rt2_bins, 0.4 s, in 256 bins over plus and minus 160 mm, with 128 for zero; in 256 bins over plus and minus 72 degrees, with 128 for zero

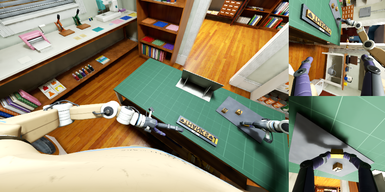R 411 -628 900, 36 -4 -93, 12 99 0, 27, tips 0 -22 145, 0 22 145. L 230 -94 1051, -8 -94 -34, -3 -34 94, 126, tips 0 75 146, 0 -74 147. Base. Head 10 55. Camera 86 10 1543, 56 10 -82, 17 -98 0

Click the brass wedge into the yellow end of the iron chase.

0 111 159 154 129 128 95 230 128 128 128 128 128 128 128 128 128 128 128 128 0 128 128 128 128 128 128 128 128 128 128 128
